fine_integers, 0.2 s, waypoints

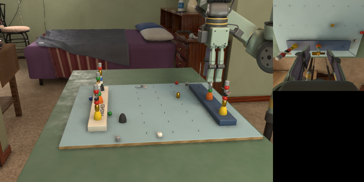R 479 47 116, 0 0 -100, 1 -100 0, 51. Base. Camera 774 783 355, -7 -93 -37, -100 8 0
47927,4656,11625,31413,132,-27,5150,0,0,0

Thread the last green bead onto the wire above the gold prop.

48138,4582,12425,31419,143,-18,2245,-8,-1,0
